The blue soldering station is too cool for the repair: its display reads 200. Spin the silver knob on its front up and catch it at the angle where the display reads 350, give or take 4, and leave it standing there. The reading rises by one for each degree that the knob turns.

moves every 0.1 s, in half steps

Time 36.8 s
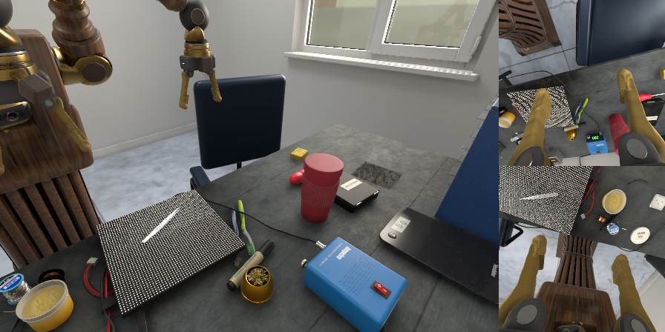C531 R417551337500600500426500432100e345494310 L465555426499600501574501568100e404458408

R496500502 L496500502500500500460
L500500500500502498460
L505500495500506496460
L512502483501514492460
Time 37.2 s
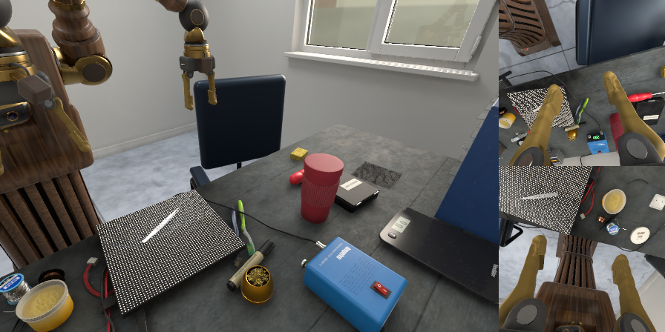C531 R417551337500600500426500432100e345494310 L466555426500600501575500566053e403458408

L521506472504522486466
L529510461504530482500
L536514454505536478500
L540516448505540476500
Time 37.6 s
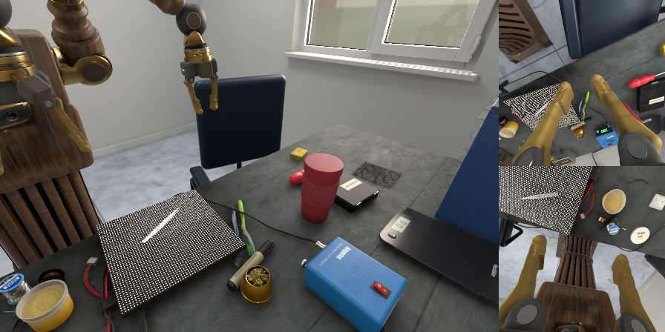C531 R417551337500600500426500432100e345494310 L471557419509600503585491552029e402458407

L543518445505540474500e520524468
L543520443505542474500
L543522441505542474500
L543522441505542474500
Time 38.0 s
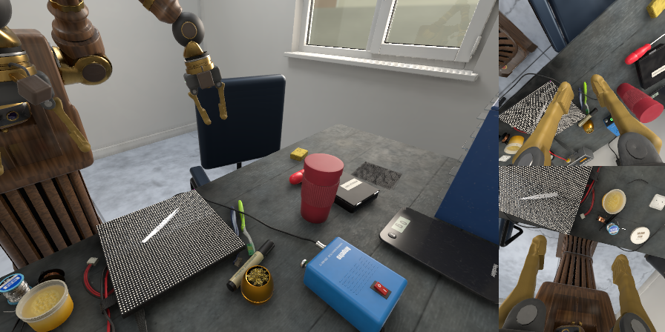C531 R417551337500600500426500432100e345494310 L478561409524597502592477530029e403459405

L543524441505542474500
L543524441505542474500
L541526440505542474500
L541526442505542474500
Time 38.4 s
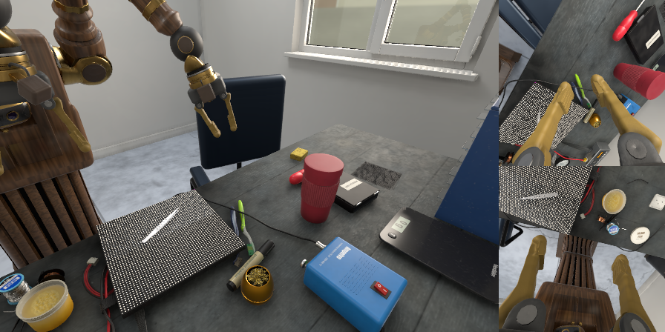C531 R417551337500600500426500432100e345494310 L486565399537593498593463506029e408460406

L541526442503542474500
L541528442503542474500
L541528442503542474500
L541530442505542474500
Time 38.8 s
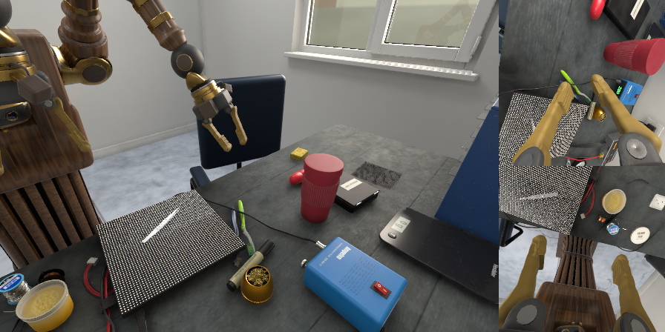C531 R417551337500600500426500432100e345494310 L493570389549587490585450483029e416462410

L541530442505542474500
L539530442505542474500
L539530444505542474500
L537530444505542474500
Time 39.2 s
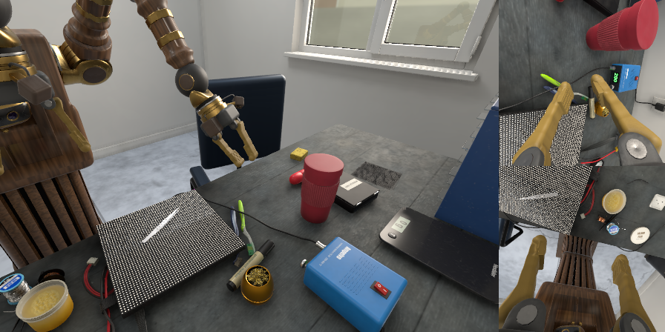C531 R417551337500600500426500432100e345494310 L499575380556581481573441465029e426467412

L537532446505542474500e571566494
L535532446505542474500e571570496
L534532448505542474500
L534530450505542474500
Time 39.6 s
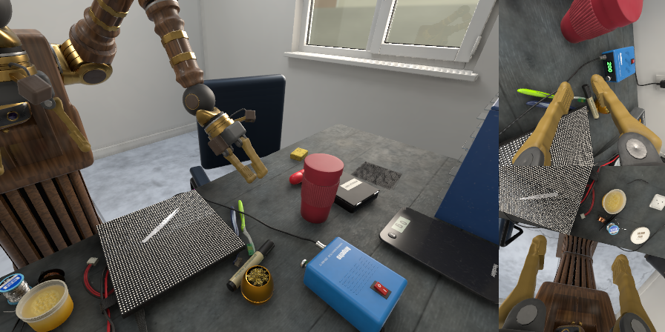C531 R417551337500600500426500432100e345494310 L506581369561572468550433445029e436475414

L532530449505542474500
L532528451505542474500
L530530451505542476500
L528528451505544476500
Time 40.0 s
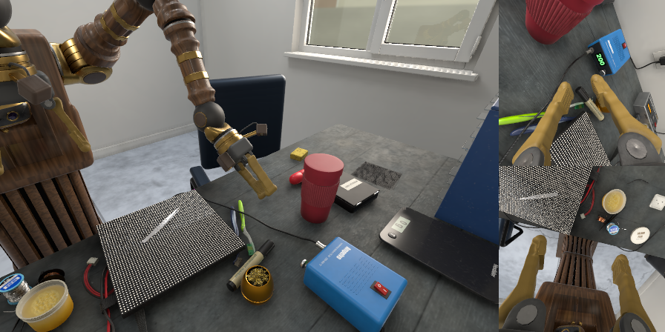C531 R417551337500600500426500432100e345494310 L512586360561565455526430434029e445485416

L526528453505544474500
L525528457505542474500
L523526456505542474500
L521526458505542474500e545598515
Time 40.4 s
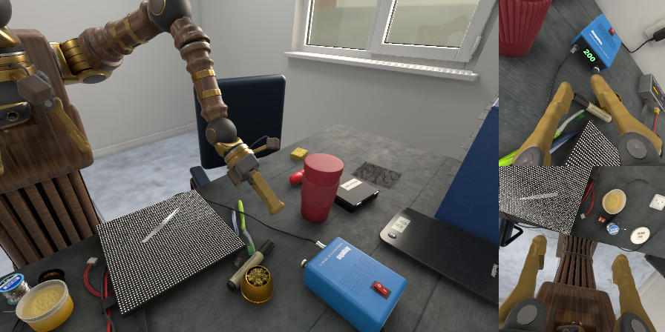C531 R417551337500600500426500432100e345494310 L516591352558559444502430429029e452495419

L519524458507544475500
L515522461507544475500
L510520463505544476500
L506518464505544476500
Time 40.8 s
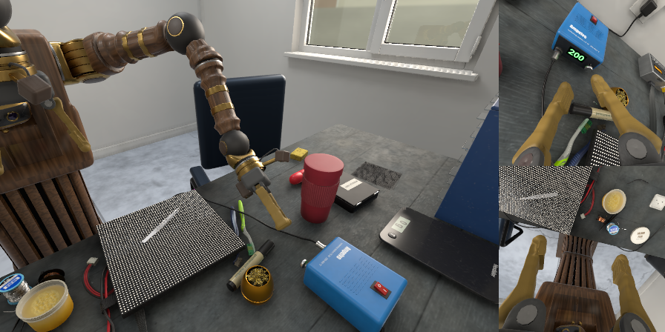C531 R417551337500600500426500432100e345494310 L519596344549553430471434430029e457507424

L503516470505542478500
L505514478505538478500e516600514
L506514487505532478500e507584491
L501514488504528480500e498564466
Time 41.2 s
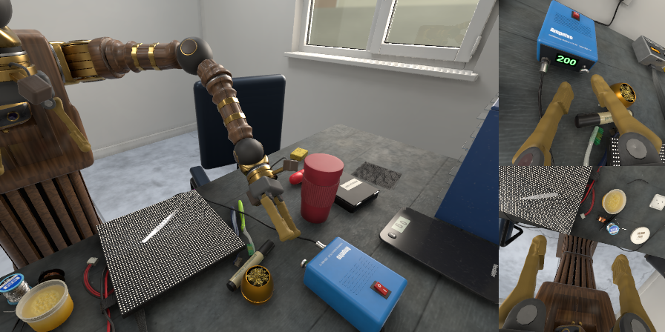C531 R417551337500600500426500432100e345494310 L522598339539549422449441437029e461521430

L495514489504526484500e490546448
L491508491503522488500e491536443
L489504493503516492500e488528444
L490500499503510494500e491524453
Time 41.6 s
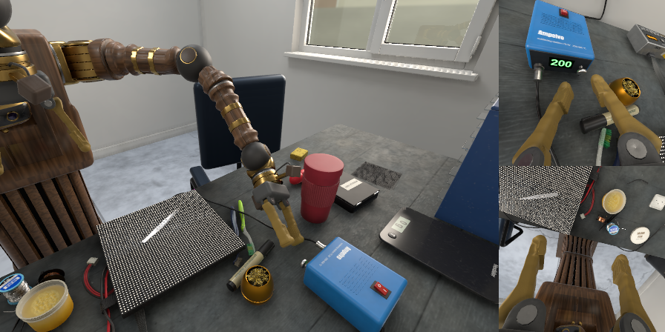C531 R417551337500600500426500432100e345494310 L523600337533548419438446443029e461525427

Le493522457
hold
hold
hold
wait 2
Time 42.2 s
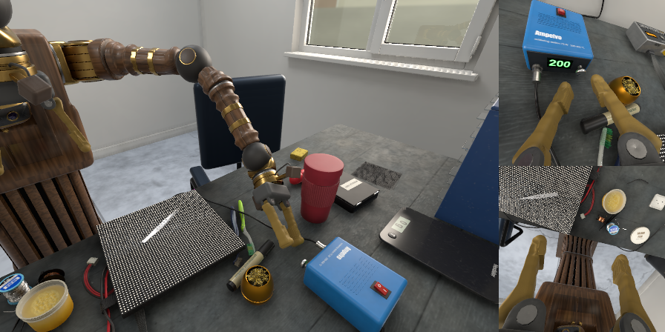C531 R417551337500600500426500432100e345494310 L523600337532548418437447444029e461525426

hold
L491498509
hold
hold
L493498507
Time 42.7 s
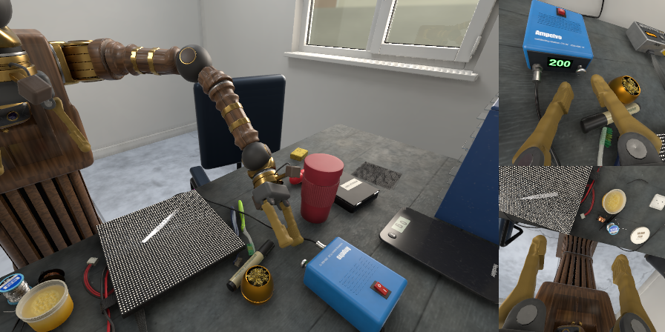C531 R417551337500600500426500432100e345494310 L522600337532548419437447444029e461525427

hold
hold
L496504496498498500500
L502510486496498502500
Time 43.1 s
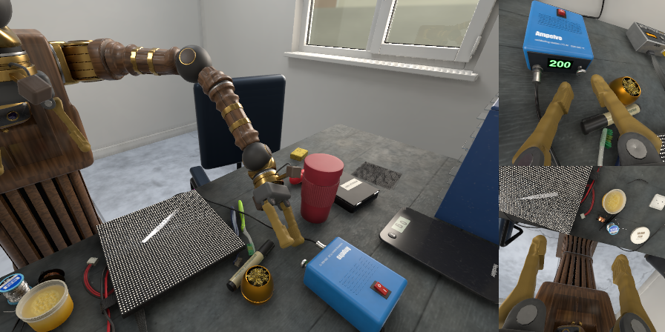C531 R417551337500600500426500432100e345494310 L523600336532548418437446444029e461525426

L507518475496498504500
L507518471495498505500
L505518472
L501514476496500504500
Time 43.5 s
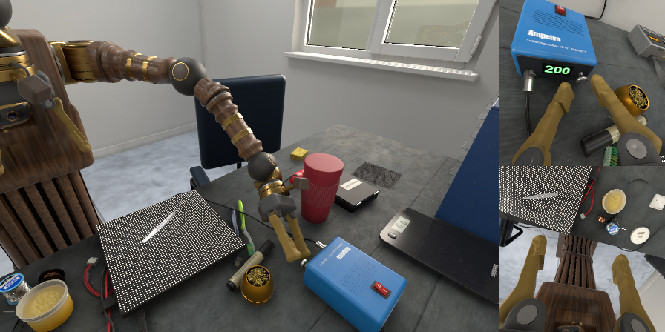C531 R417551337500600500426500432100e345494310 L526604330531547417439443445029e458531418

L498510484
L493504491
hold
hold
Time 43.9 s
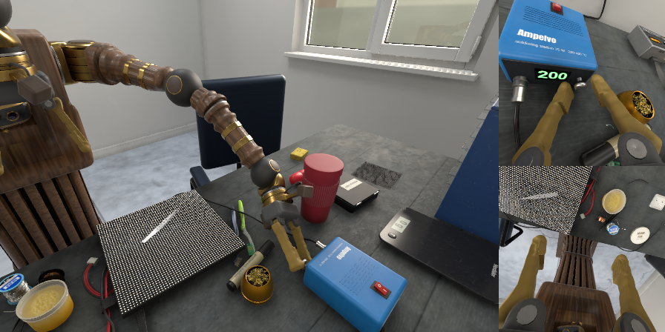C531 R417551337500600500426500432100e345494310 L527606327530546417439442446029e456537412

hold
L488496513
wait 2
L488496513500498500483
hold
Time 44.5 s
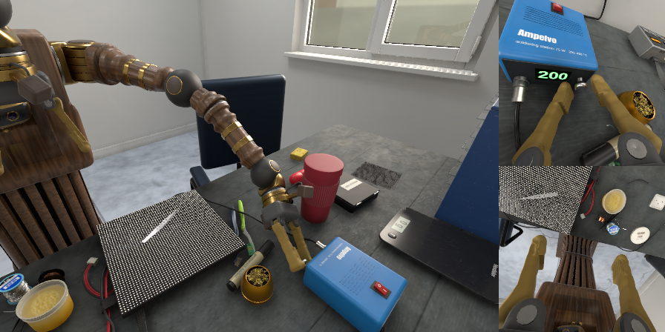C531 R417551337500600500426500432100e345494310 L527606327531546417439442446029e456537412

hold
hold
hold
hold
